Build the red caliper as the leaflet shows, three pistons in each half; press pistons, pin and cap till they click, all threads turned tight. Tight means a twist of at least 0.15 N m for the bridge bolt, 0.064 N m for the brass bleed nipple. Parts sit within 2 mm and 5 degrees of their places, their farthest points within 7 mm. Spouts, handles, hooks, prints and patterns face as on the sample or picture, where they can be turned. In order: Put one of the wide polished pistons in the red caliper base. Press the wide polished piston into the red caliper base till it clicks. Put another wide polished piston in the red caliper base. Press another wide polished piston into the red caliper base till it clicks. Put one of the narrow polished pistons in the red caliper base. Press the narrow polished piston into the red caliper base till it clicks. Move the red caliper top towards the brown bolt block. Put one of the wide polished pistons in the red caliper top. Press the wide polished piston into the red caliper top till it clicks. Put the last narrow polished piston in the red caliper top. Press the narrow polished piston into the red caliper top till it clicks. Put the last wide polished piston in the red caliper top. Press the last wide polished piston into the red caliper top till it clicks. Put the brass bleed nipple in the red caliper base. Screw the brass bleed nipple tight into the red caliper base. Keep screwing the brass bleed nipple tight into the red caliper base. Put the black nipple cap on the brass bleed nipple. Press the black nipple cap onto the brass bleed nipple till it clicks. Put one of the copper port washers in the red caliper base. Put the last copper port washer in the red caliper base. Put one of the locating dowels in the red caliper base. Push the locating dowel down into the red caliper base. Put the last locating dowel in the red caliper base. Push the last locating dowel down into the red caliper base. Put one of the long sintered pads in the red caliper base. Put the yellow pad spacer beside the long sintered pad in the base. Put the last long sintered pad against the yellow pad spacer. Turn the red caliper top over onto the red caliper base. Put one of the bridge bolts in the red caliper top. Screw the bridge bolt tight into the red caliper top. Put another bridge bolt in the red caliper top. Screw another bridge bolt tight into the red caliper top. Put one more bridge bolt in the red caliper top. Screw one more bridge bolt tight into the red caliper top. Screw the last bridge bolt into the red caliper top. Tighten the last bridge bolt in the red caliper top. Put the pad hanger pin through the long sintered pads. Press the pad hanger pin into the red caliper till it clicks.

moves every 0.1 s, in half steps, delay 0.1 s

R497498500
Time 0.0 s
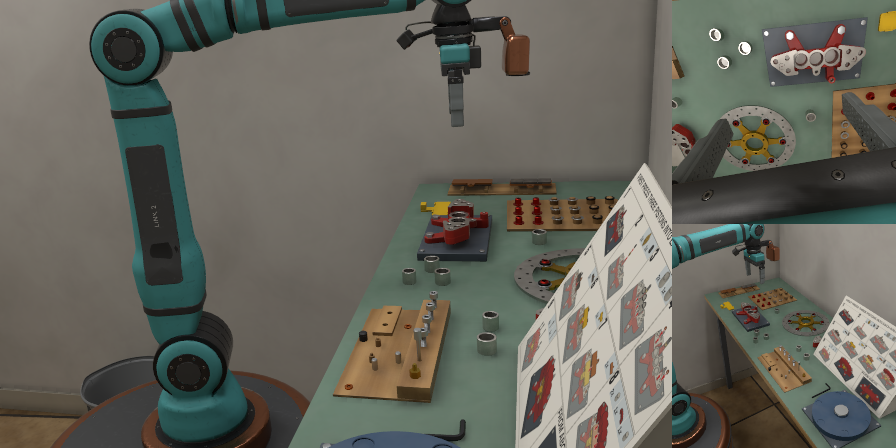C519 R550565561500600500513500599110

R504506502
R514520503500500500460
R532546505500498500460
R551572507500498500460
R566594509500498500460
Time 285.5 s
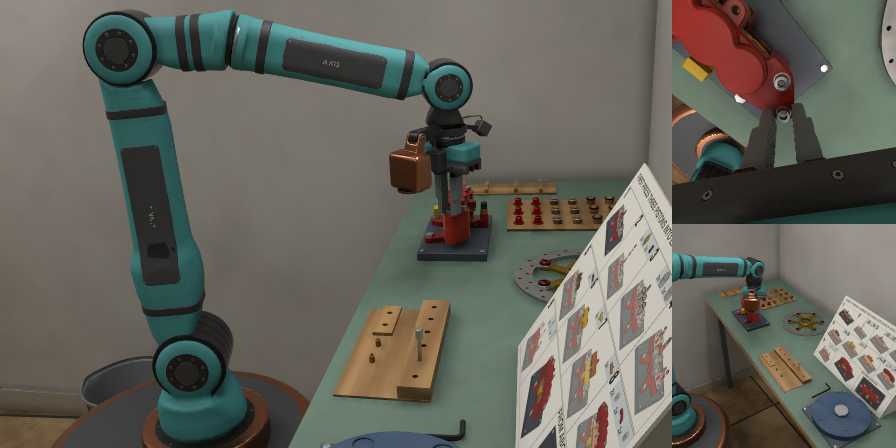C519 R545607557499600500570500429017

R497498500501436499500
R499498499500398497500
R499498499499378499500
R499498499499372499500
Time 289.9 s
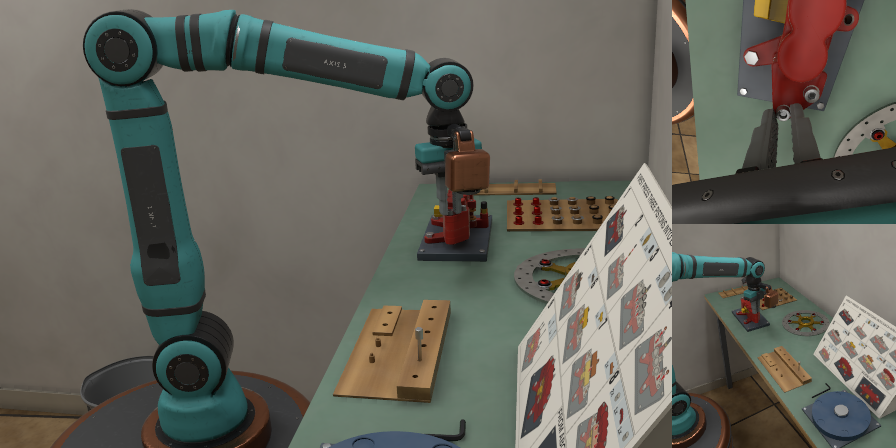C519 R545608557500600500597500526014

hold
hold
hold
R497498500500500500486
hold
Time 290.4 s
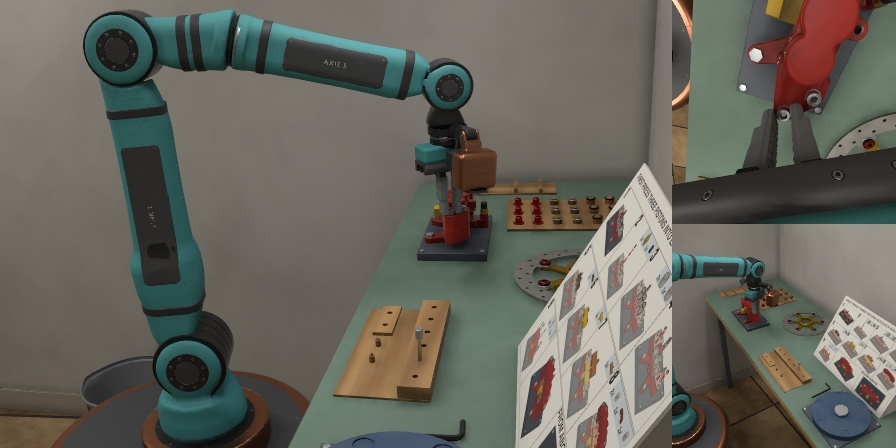C519 R545607557500600500596500528012

hold
hold
R497498500500522500500
R497498500500560500500
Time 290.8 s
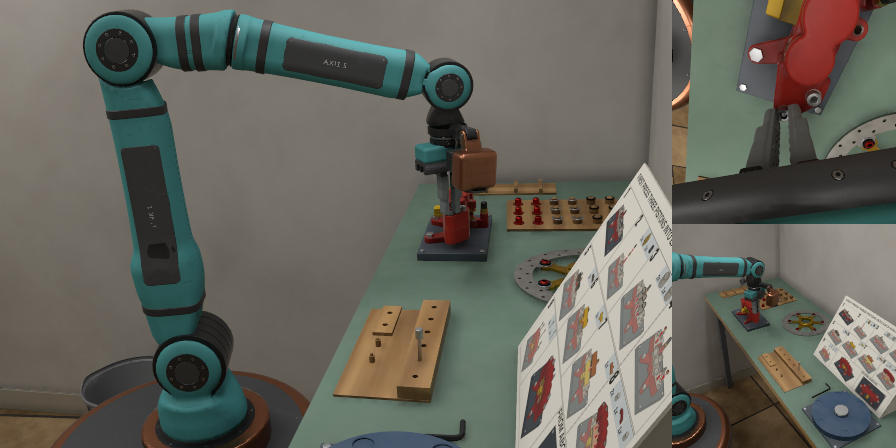C519 R545607557500600500596500526010

R497498500500596500500
R499498499500614500500
R500498500500620500500
R500498500500620500500
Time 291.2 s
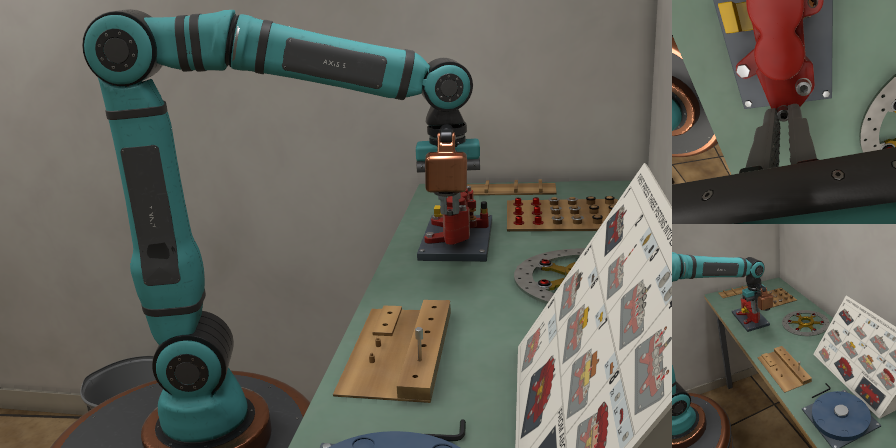C519 R545607557500600500594500467010

R500498500500600500500
R500498500500564500500
hold
hold
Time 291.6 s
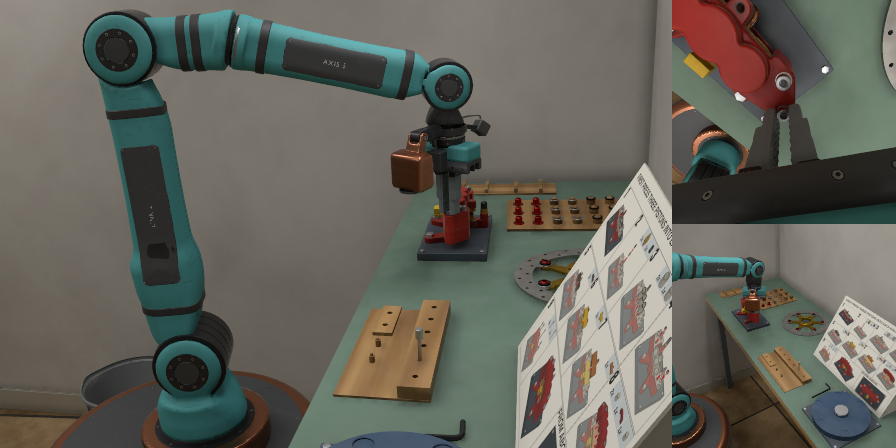C519 R545607558499600500571501430011

hold
hold
R501498499499500499510
R501498499499500499508
hold
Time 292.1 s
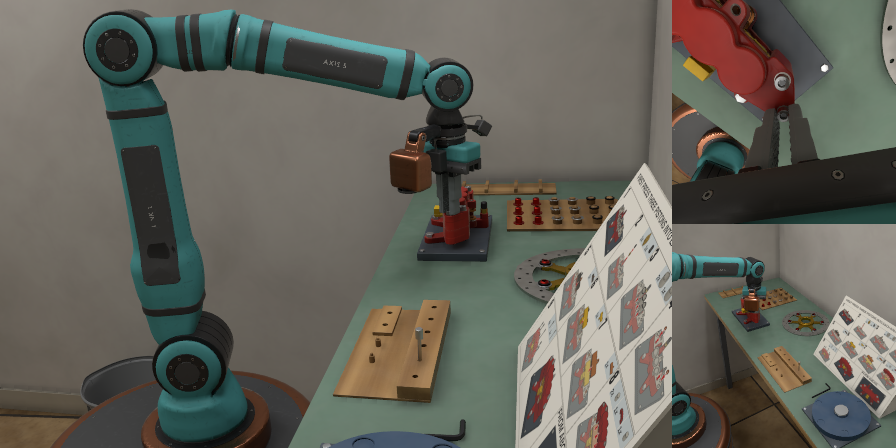C519 R545607558499600500570500429021

hold
R497488500
R497474500
R493460481501496499500
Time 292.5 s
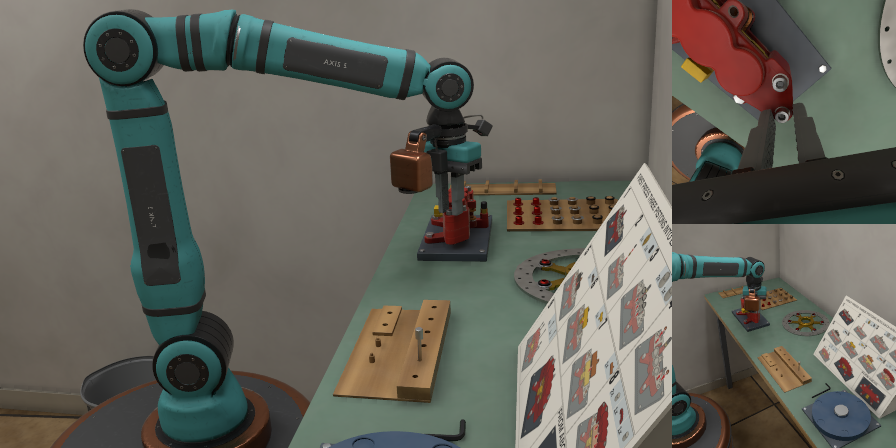C519 R545607557500600500570500429019

R485454453501490499500
R476464417500484500500
R470484390500478500500
R467500373500476500500
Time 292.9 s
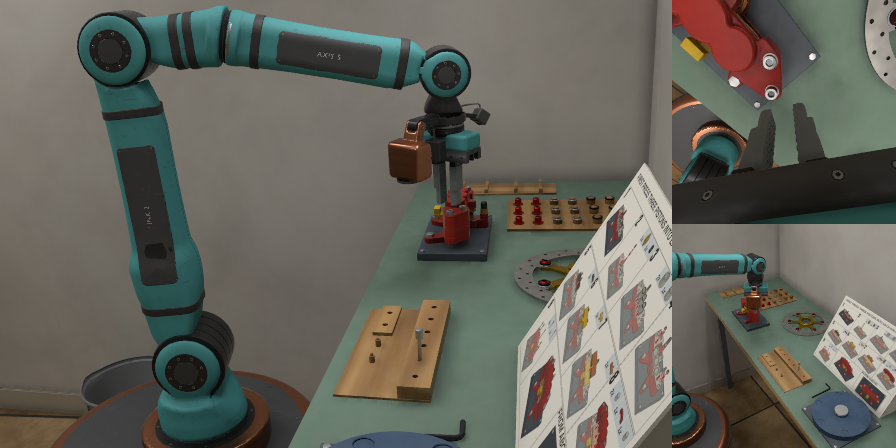C519 R543600549500600500575500433019

R465510368500474500500
R462510365497474500500
R462512365497474500500
R463510363497474500500
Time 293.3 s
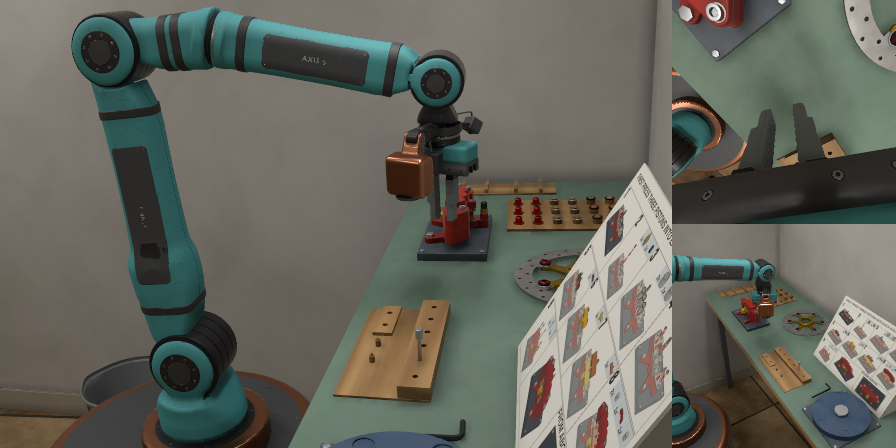C519 R537602527500600501584500446019

R465512365497474500500
R465512365497474500500
R465512365497474500500
R463512363499472501500
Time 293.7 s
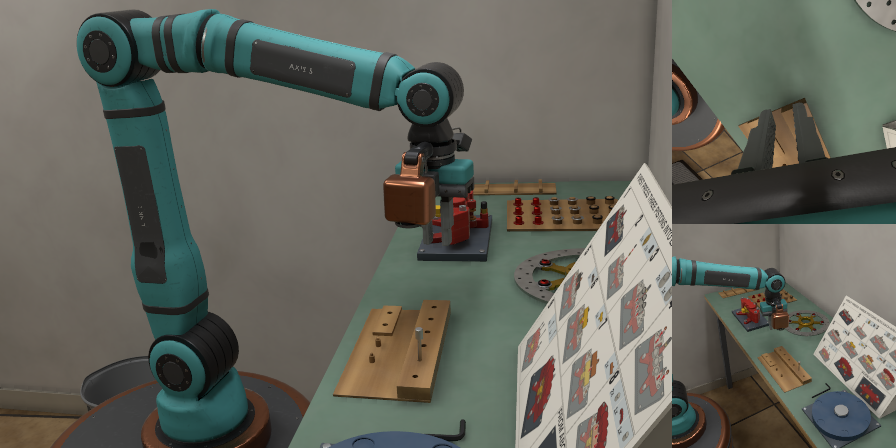C519 R531604504500600501591500459019

R463510363499472501500
R462510365497474500500
R463512366497474500500
R463512366497474500500
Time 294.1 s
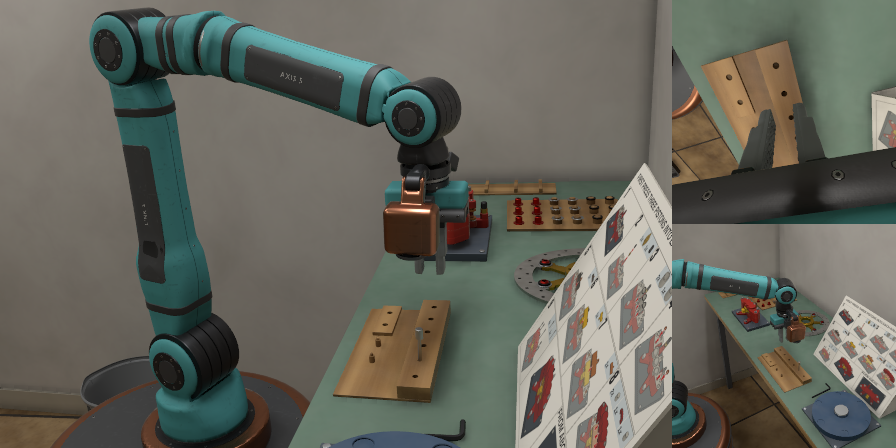C519 R525606481500600501597500474019

R466510369500474500500
R469510386500478500500
R477506412499482501500
R483504444497488500500
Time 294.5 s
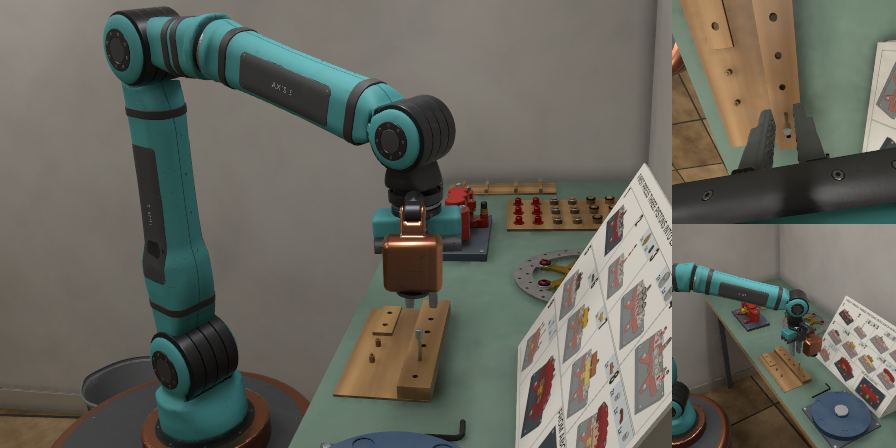C519 R520608460500600501599500488019

R491500473
hold
hold
hold
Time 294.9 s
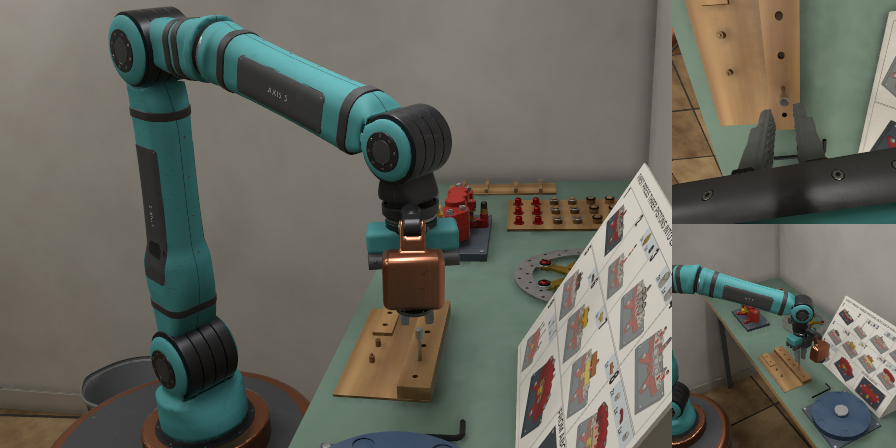C519 R518609455500600500600500492019

hold
hold
R500498503
hold
R498498504
R498496504
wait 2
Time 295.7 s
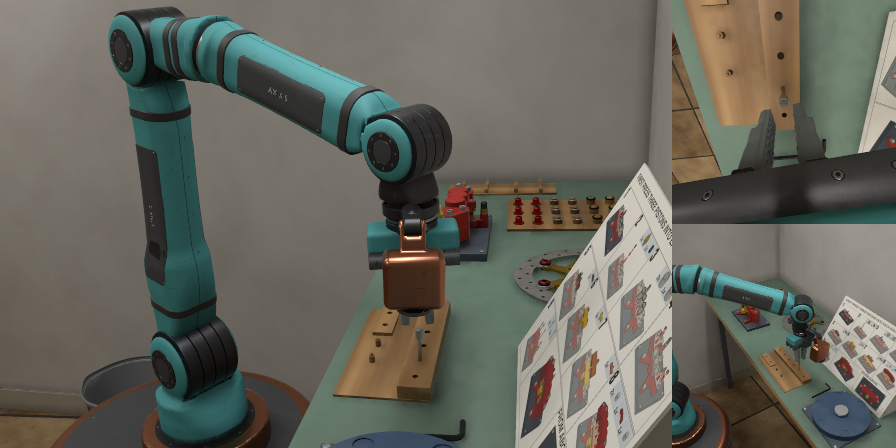C519 R518609455500600500600500492019

hold
R499506501
R501514501
R501522501
R501524501
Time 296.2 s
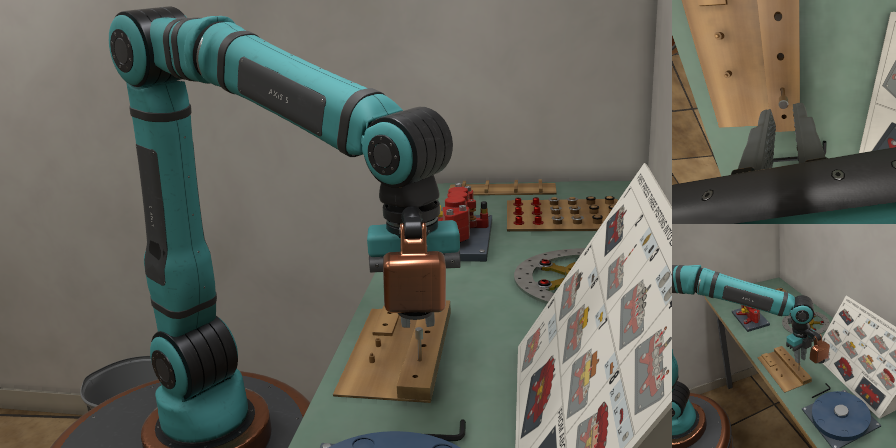C519 R519611455500600500600500492019

R499524501
R497520503
hold
hold
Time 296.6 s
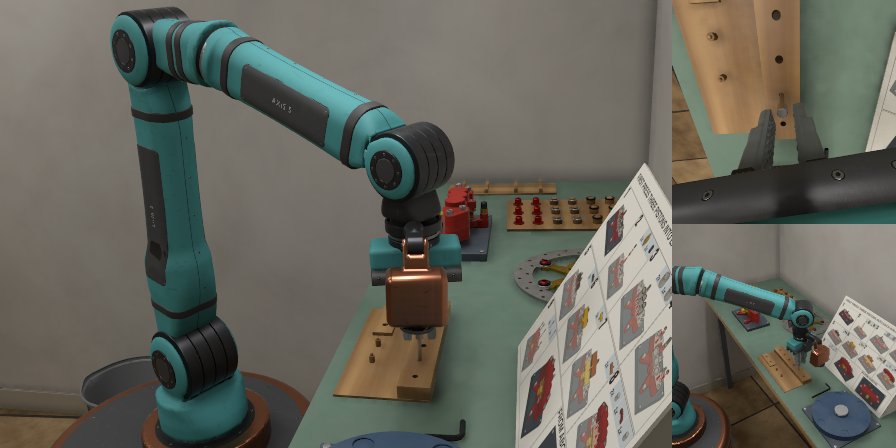C519 R519615455500600500600500492019

R499498501
R499498501500500500480
hold
hold
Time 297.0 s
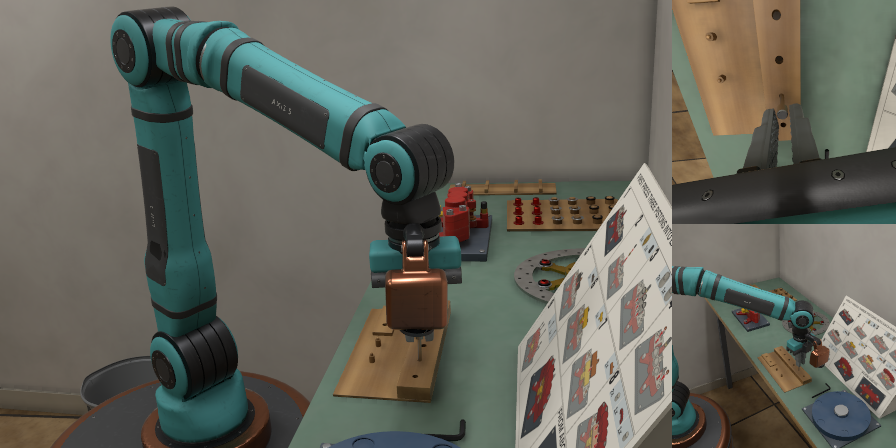C519 R519615455500600500600500492008

hold
R500494503
R500482503
R500462503
R501430510500498500500
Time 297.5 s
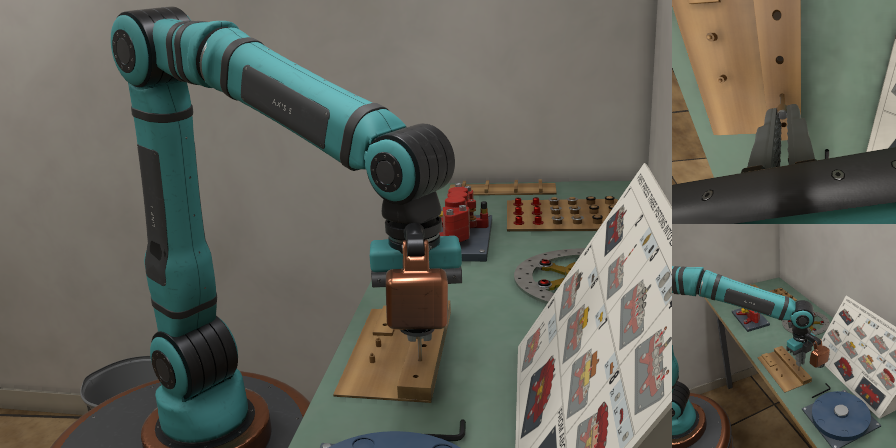C519 R519614455500600500600500492008

R505408523500494500500
R517416558500482500500
R529442594500470500500
R538468621500460500500
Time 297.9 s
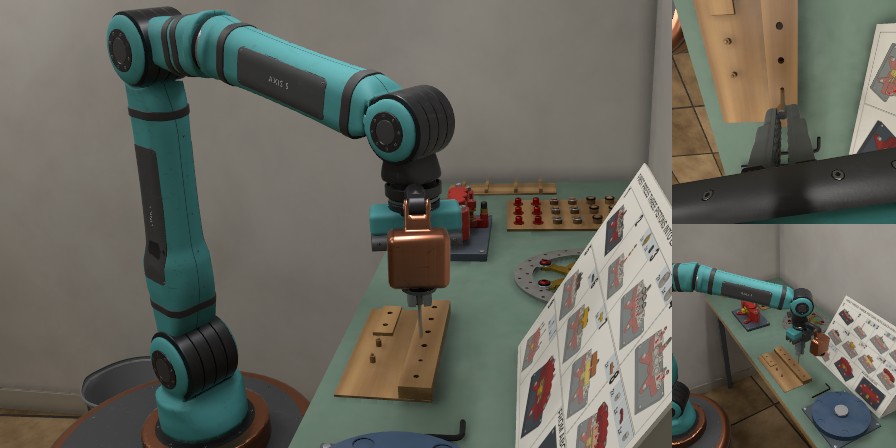C519 R521601460500600500600500498008

R541478630500458500500
R541484632501458499500
R541484632501458499500
R541484632501458499500
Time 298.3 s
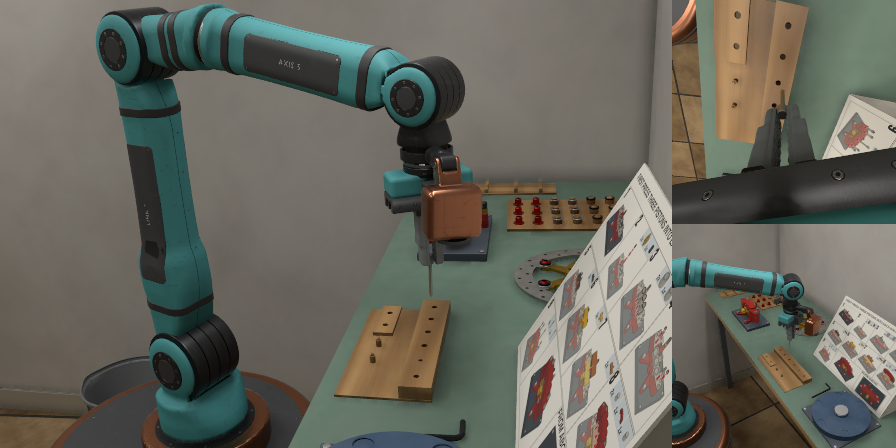C519 R528597482499600499597501522008

R542484631501456499500
R542484631501456499500
R542484631501456499500
R541484632503458500500
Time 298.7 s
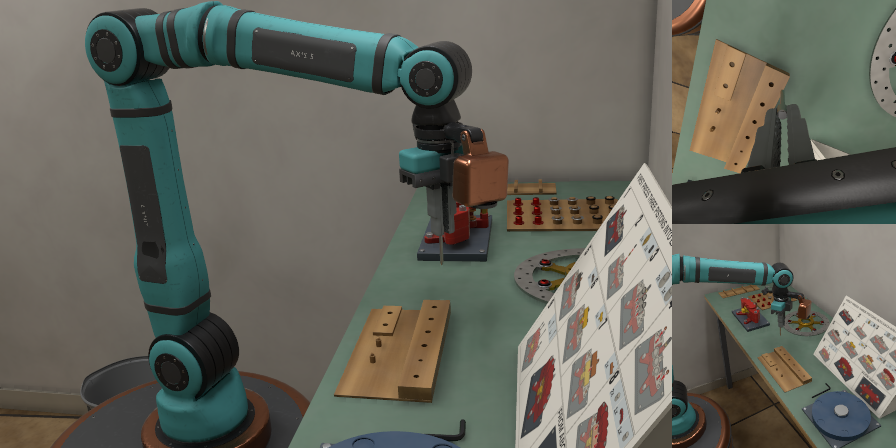C519 R535594503500600499589500546008

R541484632503458500500
R542484631503458500500
R544484633501456499500
R544484633501456499500
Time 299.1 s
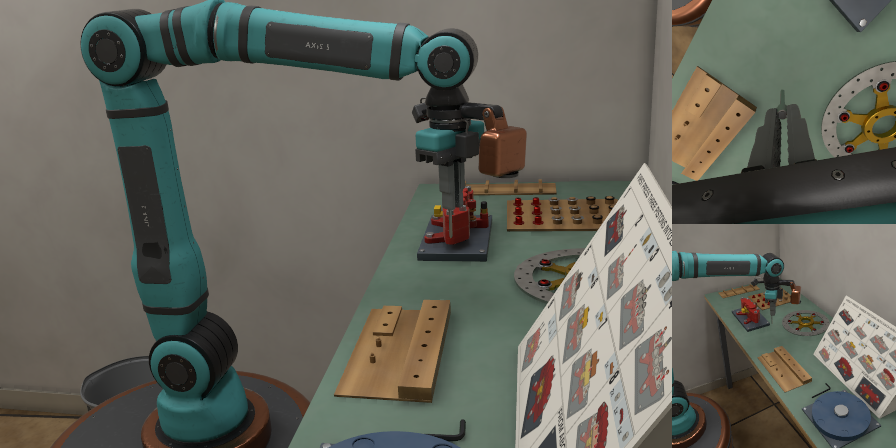C519 R543592525500600500574501567008

R542484634501458499500
R542484631500458500500
R542484631501458501500
R542486631501456501500
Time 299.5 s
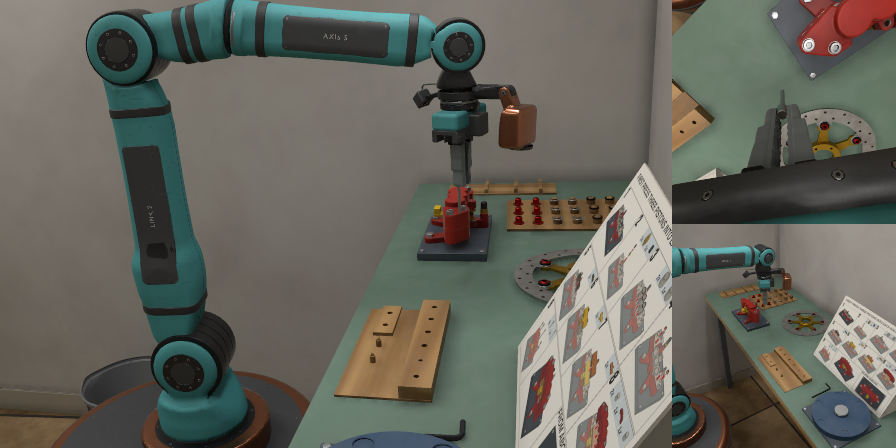C519 R550589548500600499555501583008

R542488631503458500500
R540496623501460499500
R536508610501464499500
R524524574501476499500
